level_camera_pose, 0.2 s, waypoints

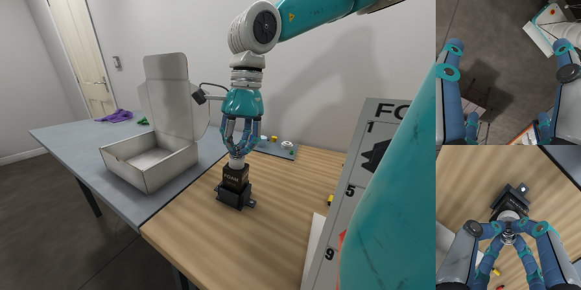R 43 149 293, -7 100 -5, 62 9 78, 16, tips 0 -14 123, 14 0 123, 0 15 124, -15 0 123. L -430 -86 -130, 0 100 0, 70 0 72, 126, tips 0 73 123, 73 0 123, 0 -73 123, -73 0 123. Base. Head -46 26. Camera 292, 0 43 90, 100 0 0
R511537323493600495562509578016t500500500i500500500m500500500r500500500 L392478218500600500570500572126t500500500i500500500m500500500r500500500 B500500500 E500500

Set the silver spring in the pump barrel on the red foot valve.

R511539323493600495562509578001t500508496i491498496m500489495r509498496 L393478218
